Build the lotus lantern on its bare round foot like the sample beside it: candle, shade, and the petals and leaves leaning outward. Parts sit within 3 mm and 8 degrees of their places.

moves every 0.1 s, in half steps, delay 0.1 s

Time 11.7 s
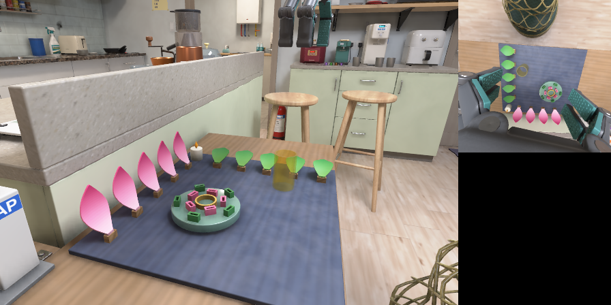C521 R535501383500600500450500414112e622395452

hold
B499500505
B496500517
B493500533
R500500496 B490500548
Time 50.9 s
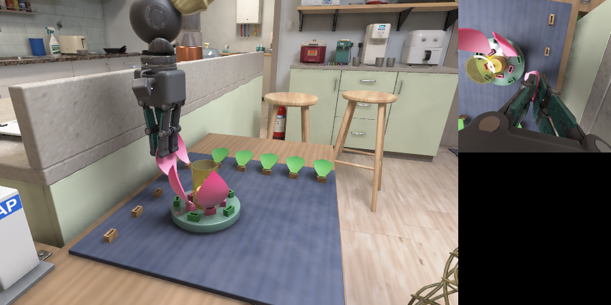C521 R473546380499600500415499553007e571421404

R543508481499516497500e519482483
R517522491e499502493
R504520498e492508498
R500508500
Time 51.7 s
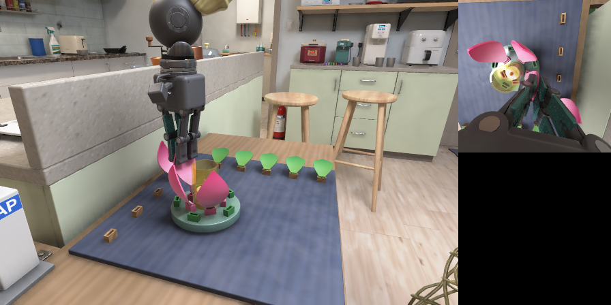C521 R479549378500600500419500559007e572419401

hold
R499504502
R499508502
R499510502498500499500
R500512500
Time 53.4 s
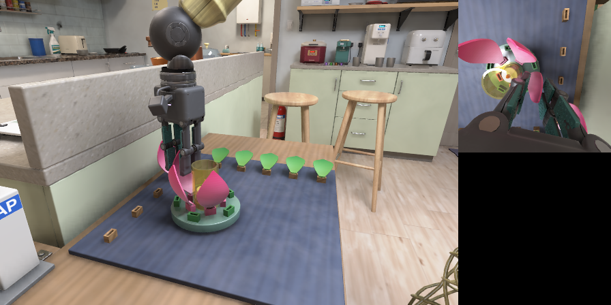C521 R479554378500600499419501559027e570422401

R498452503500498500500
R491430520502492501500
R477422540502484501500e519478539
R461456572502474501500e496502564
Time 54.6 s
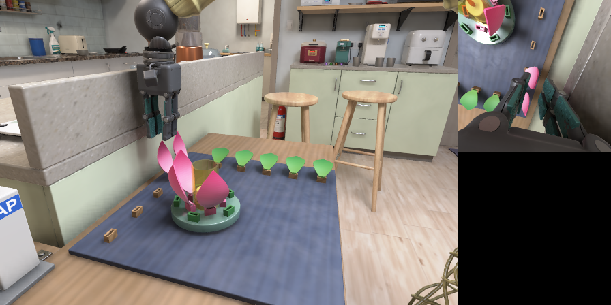C521 R462546407496600501405496530027e566427424

R501500498
hold
hold
R500520500500498500500
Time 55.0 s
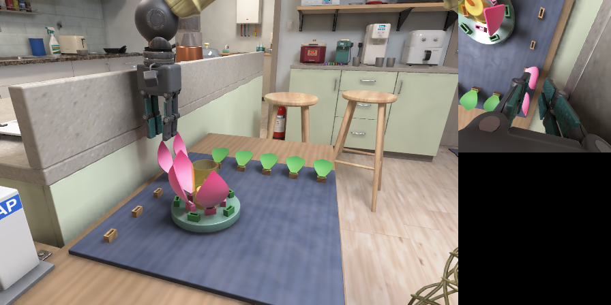C521 R462546407496600501405496530027e566427424

R500540500
R501548498498500499500
R501544498
R502534501
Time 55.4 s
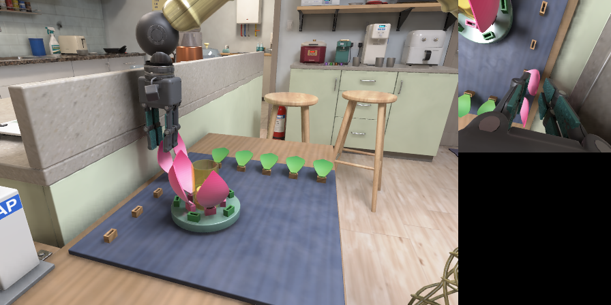C521 R462556407496600500405496530027e563431423

R502526501
R500512500
hold
hold
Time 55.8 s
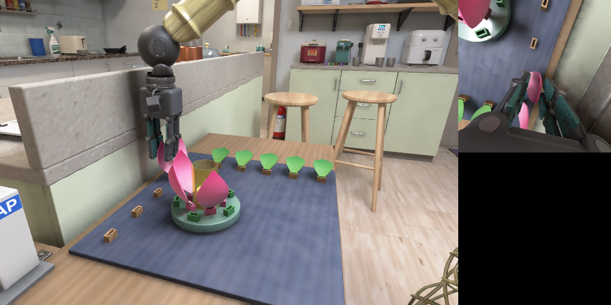C521 R462559407496600500405496530027e562433423

R500500500500500500481
hold
hold
hold
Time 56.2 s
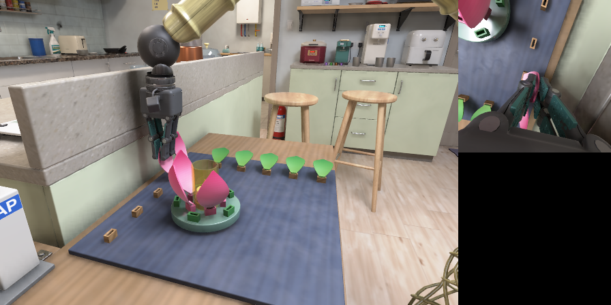C521 R462559407496600500405496530008e562433423

hold
hold
R501486498e506492506
R503472499500498500500e509486508
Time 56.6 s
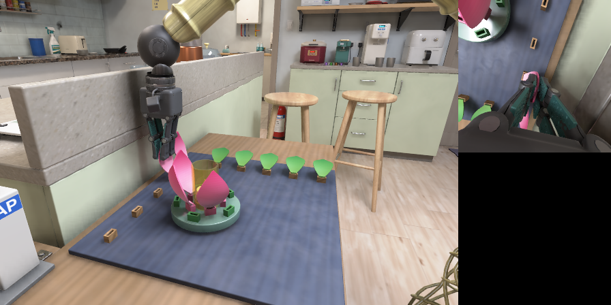C521 R462558407497600500405497530007e562432424

R510468499500488500500e516480512
R520472497500474500500e520478521
R530478496500448500500e521480540
R534482496500422500500e521486560
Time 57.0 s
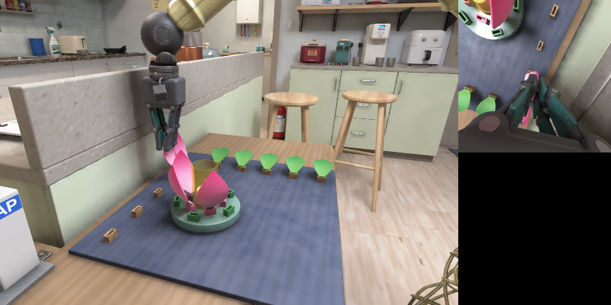C521 R466552407496600500400496509007e566428429

R534488496501408498500e518494570
R532492495501404498500e513504570
R531494494501402498500e513510570
R530494496499402497500
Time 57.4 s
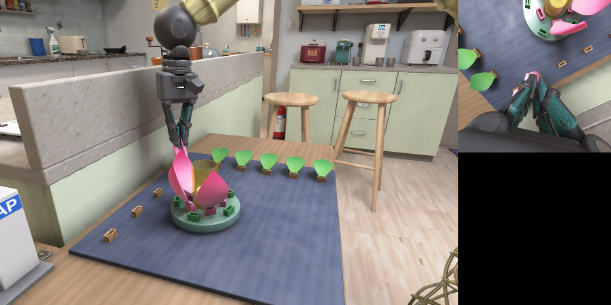C521 R473550406497600498419497441007e569428444

R530494496499402497500
R526494494500402500500e508520560
R527494490500402500500e505522556
R524494491501404498500e504524550
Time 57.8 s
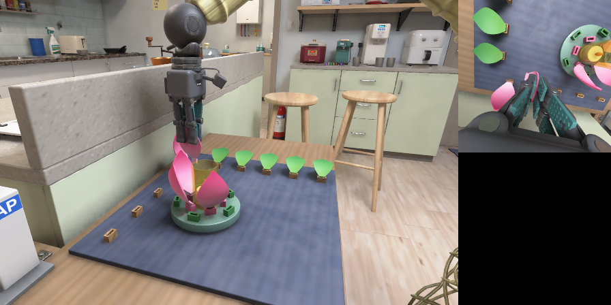C521 R479549405499600498481498402007e571432457

R523496488501402498500e502526545
R521496487500402500500e502526540
R521494487500404500500e503526536
R521494484500404500500e500526532
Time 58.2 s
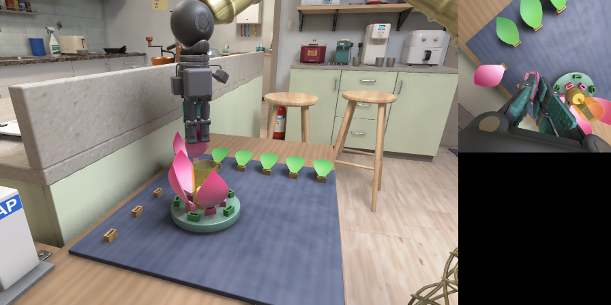C521 R484548402501600499552498415007e572437466

R517494482500402500500e498526529
R516494479502402501500e497526526
R517496478500402500500e496528523
R515494478500402500500e495526520
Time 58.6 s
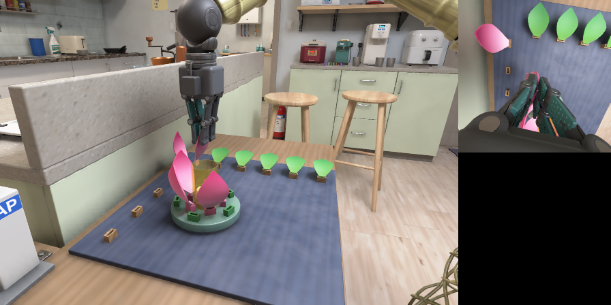C521 R488546398501600500596499472007e571443471

R512494475500402500500e493526517
R512494475500402500500e492526514
R511496472500402500500e491526511
R511496469497404501500e491526508
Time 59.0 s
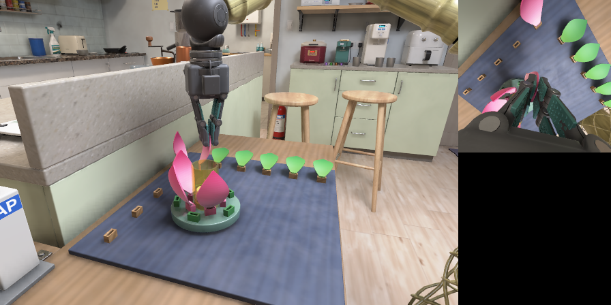C521 R491545393500600501589499545007e570449474

R513494466497404501500e490526506
R514496464500408500500e487524502
R514502464500424500500e486520497
R513510468500444500500e488516493
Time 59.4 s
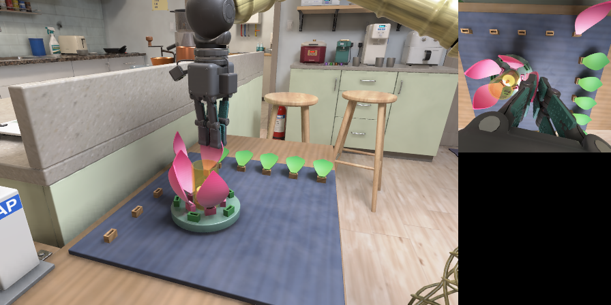C521 R493545385500600500543500590007e567454475

R508518482500470500500e491514495
R502522492
R499518497
R501508498
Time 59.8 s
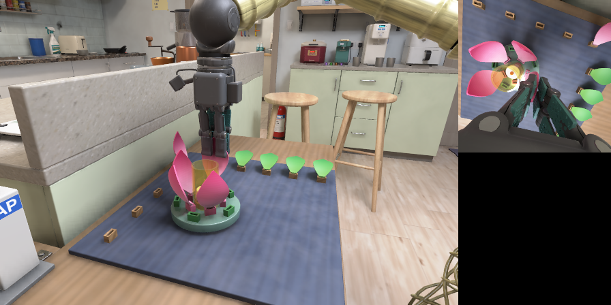C521 R494549383500600500530500595007e565456473

hold
hold
hold
R499504502497498501500
R500506504496498502500
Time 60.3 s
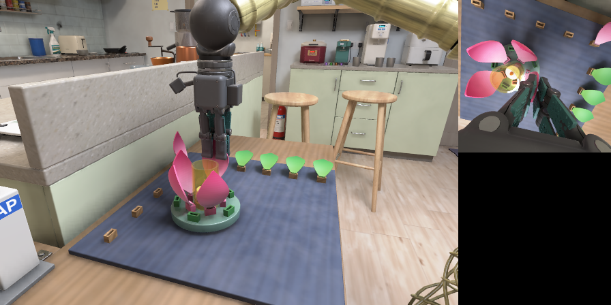C521 R494549383500600500531500595007e565456474

R500508504496498502500
R500510500
R501516498
R500520500
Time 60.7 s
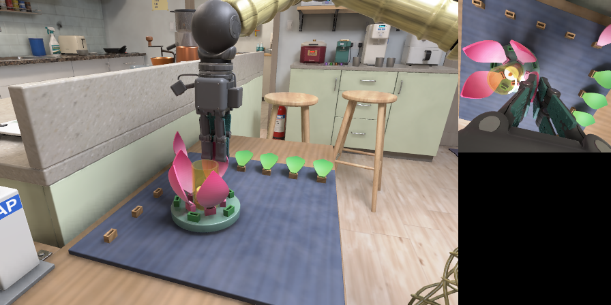C521 R494551383499600498529502596007e565458475

R500514500
hold
R501502498
hold
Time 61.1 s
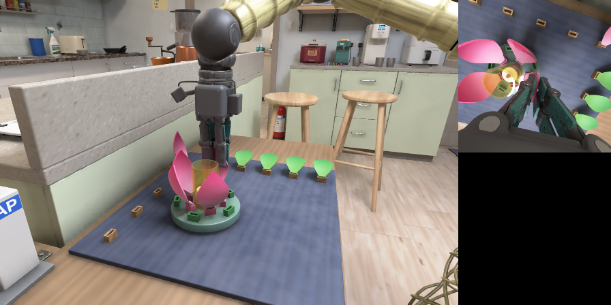C521 R494553383499600498529502596007e565458475

hold
R500502500500500500520
hold
R501500498
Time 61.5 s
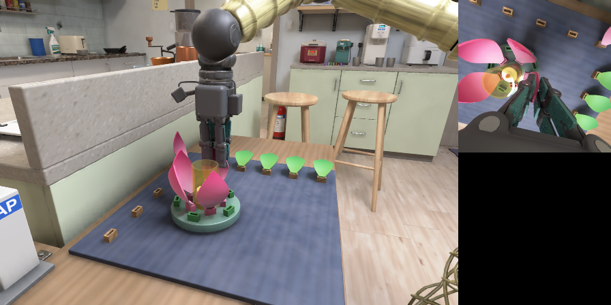C521 R494554383499600498529502596026e565458475

hold
R501486498
R500468500e506492506
R497452505500514500500
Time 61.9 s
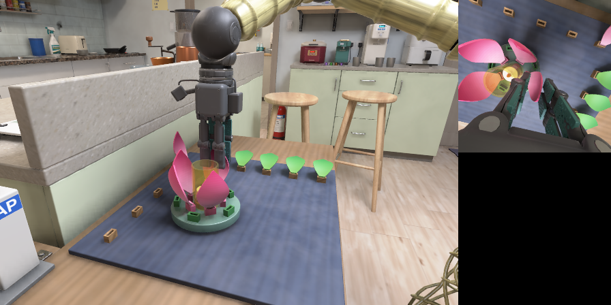C521 R494551383499600498529502596027e566457476

R492446514500540500500
R485454522500566500500e518462496
R481472529501586498500e516466493
R478488534501596498500e510472490
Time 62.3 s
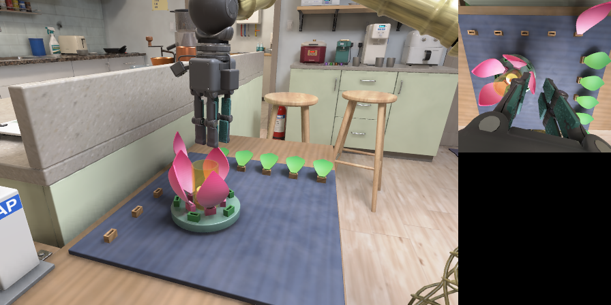C521 R492541388498600499568502573027e569450475

R479496532501600498500e510472487
R483498530501598498500e507472483
R481500529503596499500e505472482
R482502527501598498500e505472482
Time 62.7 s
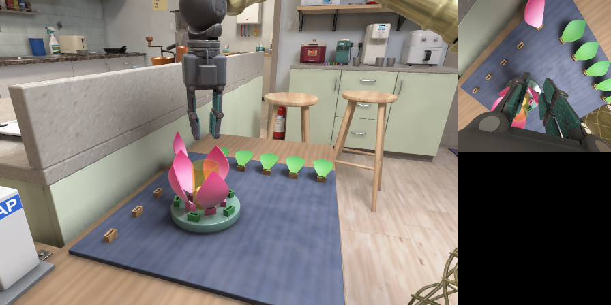C521 R487541395499600500600501507027e571444472

R483502525500598500500e506474481
R485500526500598500500e506474481
R485500526500598500500e506474478
R485500526500600500500e505472475
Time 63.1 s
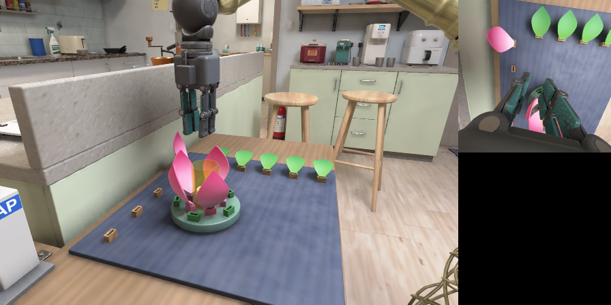C521 R484541401500600500578500437027e572438468

R486502524498600499500e505474475
R484500523498600499500e504472472
R484502523500598500500e504474472
R486502524500598500500e504474468
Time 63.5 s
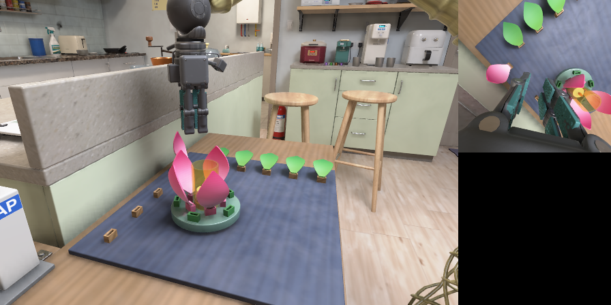C521 R480542406500600499514499401027e573433462

R486500524500598500500e505474466
R483500525499598502500e505474464
R482500527499598502500e504472461
R484502528499598502500e501476457
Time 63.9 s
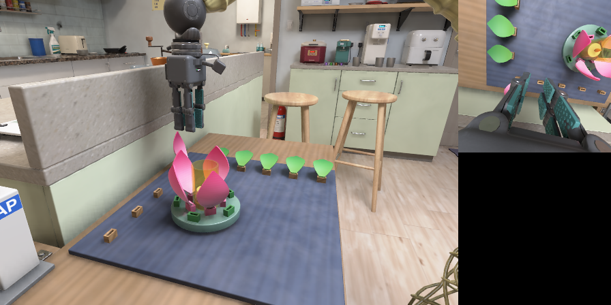C521 R477542412499600498443498418027e574427454

R481500529499600502500e501476454
R480500530499598502500e498480451
R479502532502598501500e495484449
R481506533502592501500
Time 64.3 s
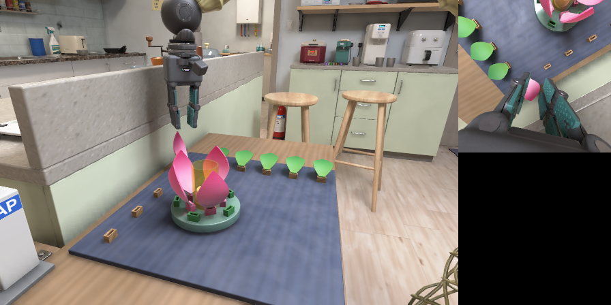C521 R472543418497600499402497479027e574423444

R478506534501584503500
R480508530501564503500
R486514524500540500500
R492514514500518500500
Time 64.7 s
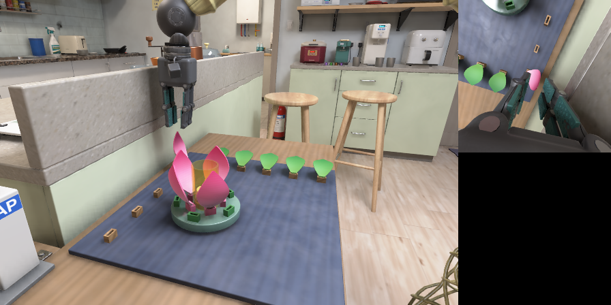C521 R468545425496600501404496527027e571423437

R497510505
hold
hold
hold
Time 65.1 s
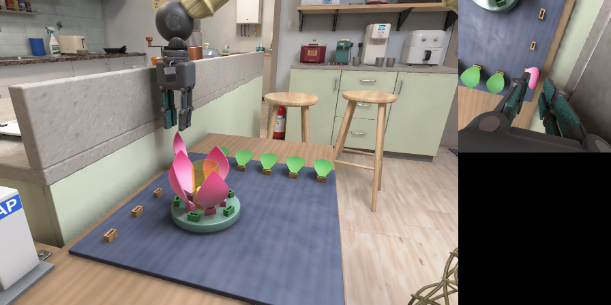C521 R468546426496600501404496529027e571424436

hold
R502520501
R502540501e486520508
R499548502
R499544502
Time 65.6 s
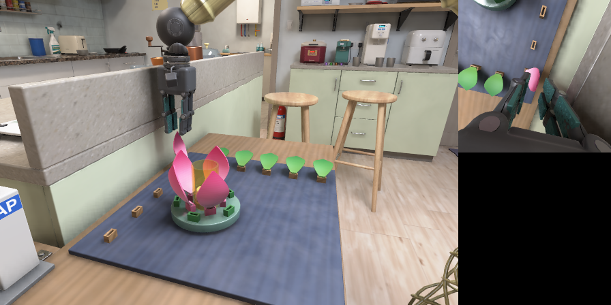C521 R468552426496600501404496529027e568427437

R501534498
R501524498
R500512500
hold
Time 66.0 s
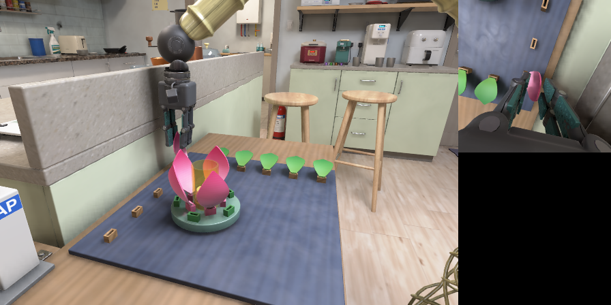C521 R468559426496600501404496529027e566430437

hold
R500498500500502500481
hold
hold
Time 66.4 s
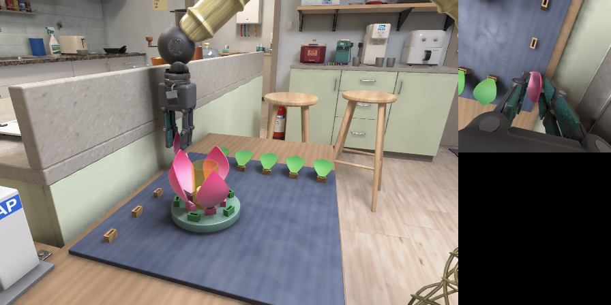C521 R468559426496600501405496530019e566430437

hold
hold
hold
R500486500
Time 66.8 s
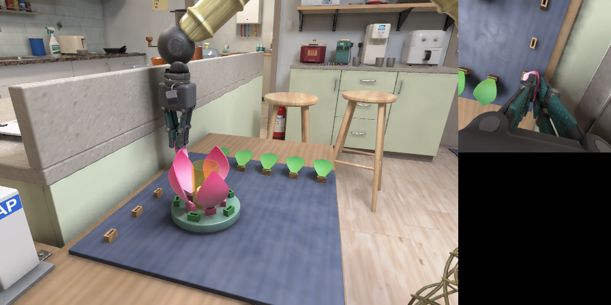C521 R468559426496600501405496530008e566430437

R501472498
R512462491
R528458479
R549452463e541448489
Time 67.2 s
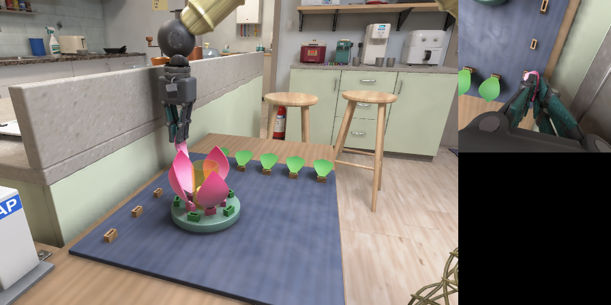C521 R470553425496600501405496530007e570424435

R566446448500498500500
R578444436500492500500
R578446432498480499500
R567452435499450497500e550460517
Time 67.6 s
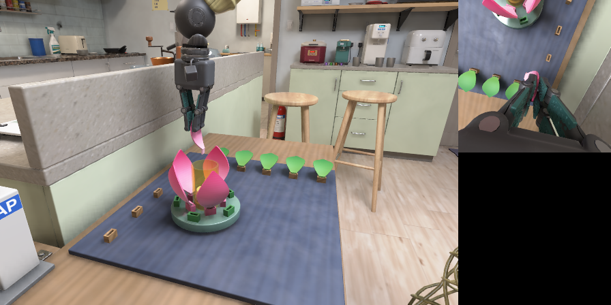C521 R484542413495600501403495526007e583410431

R552462442499420497500e534482549
R537468447499404497500e518498561
R529470450499400497500e508508562
R523472451501400498500e500518560
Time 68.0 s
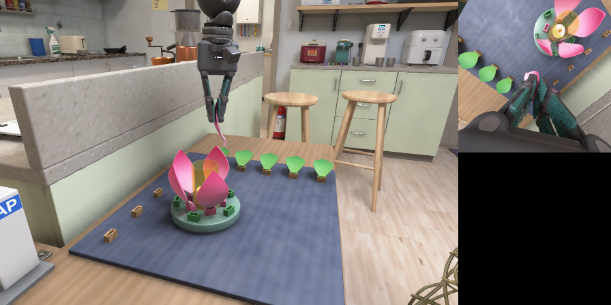C521 R495533401497600499406496467007e588408441

R519476455501402498500e496524555
R516476456499404497500e491528548
R514478455501402498500e485530542
R511478456501404498500e482530536
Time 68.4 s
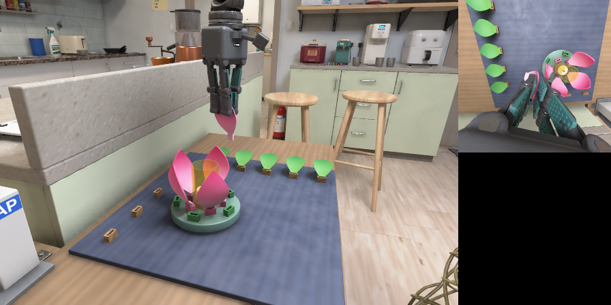C521 R499528391499600498453498412007e587413452

R511480453501404498500e478532531
R509486452500402500500e474534525
R510496450500402500500e471536518
R511508453500402500500e467542513
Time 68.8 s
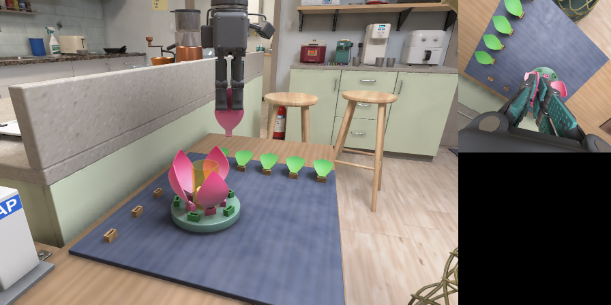C521 R501524381500600499525499403007e582420457

R510524455500404500500e465546510
R507540463500404500500e459552511
R505552471502404501500e458558513
R504560481499410502500e463558516
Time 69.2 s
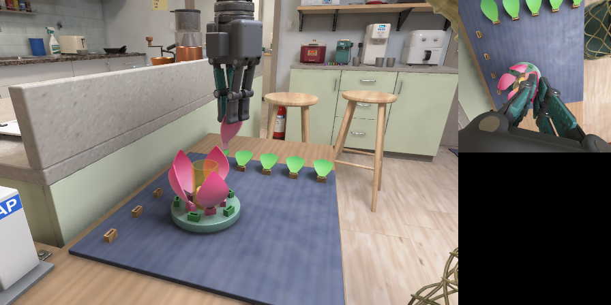C521 R503530372501600500583500445007e573431459

R504562489499418502500e468556516
R503554495500440500500e472546512
R502548497500460500500
R501538498499480502500
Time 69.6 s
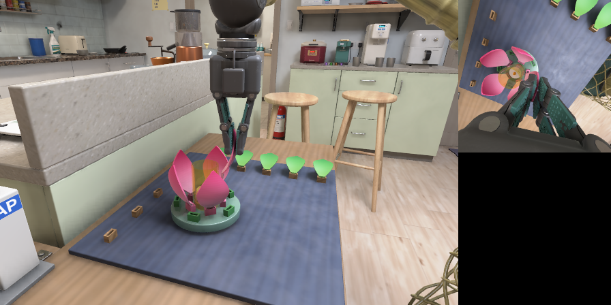C521 R504543370500600500600500495007e567441461

R500530500
R501518498500500500500
hold
hold
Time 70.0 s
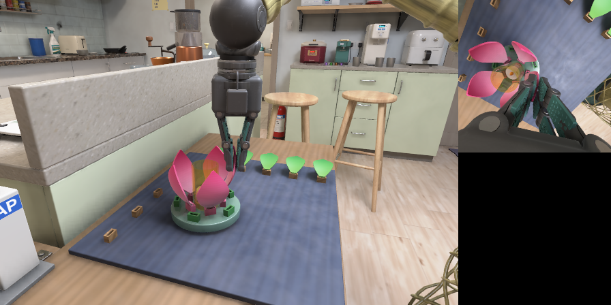C521 R504549369500600500600500501007e566443461

hold
R502504501
R503508499499502502500
R503510499
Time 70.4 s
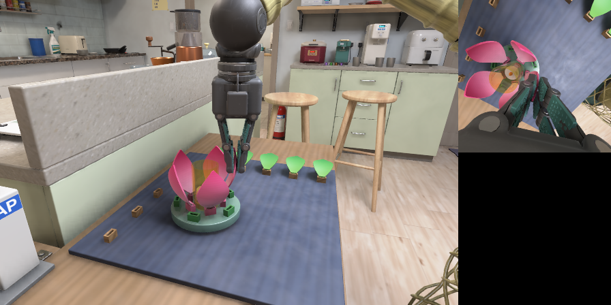C521 R504550369499600500600501500007e566443461

R503510499
R500516500
R500518500e492516502
R500512500e494514503
